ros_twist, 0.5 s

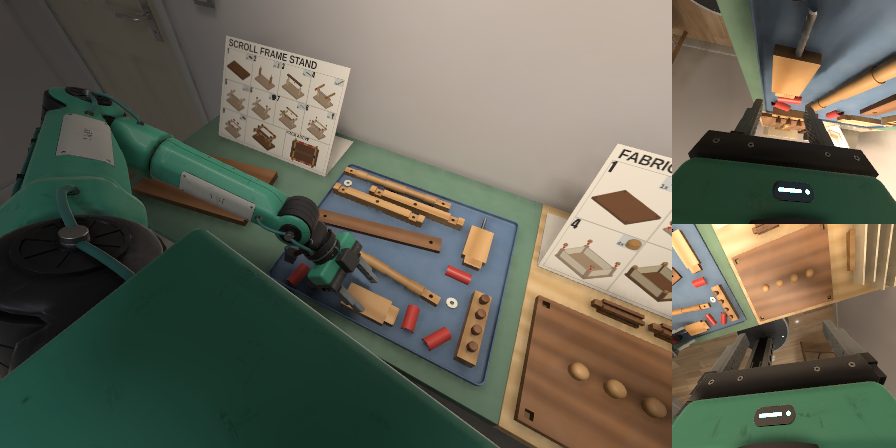R 462 -320 388, 0 0 -100, 0 -100 0, 110. L 361 155 72, 10 -70 -71, 99 15 -1, 61. Base. Head 37 53. Camera 114 44 652, 48 36 -80, 60 -80 0

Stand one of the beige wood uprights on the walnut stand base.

right_twist: {linear: {x: 0.000, y: 0.000, z: 0.000}, angular: {x: 0.00, y: 0.00, z: 0.00}}
right_gripper: {position: 0.110}
left_twist: {linear: {x: 0.007, y: 0.001, z: -0.063}, angular: {x: 0.00, y: 0.00, z: 0.00}}
left_gripper: {position: 0.061}
cmd_vel: {linear: {x: 0.000, y: 0.000}, angular: {z: 0.000}}
head: {pan: 0.00, tilt: 0.00}
